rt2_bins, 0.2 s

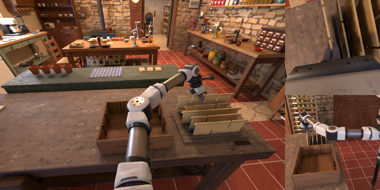R 794 -458 961, -2 -51 -86, -100 4 0, 5. Base. Camera 257 -12 1416, 80 -11 -59, -13 -99 0

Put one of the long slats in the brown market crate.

0 128 129 165 128 128 128 255 128 128 128
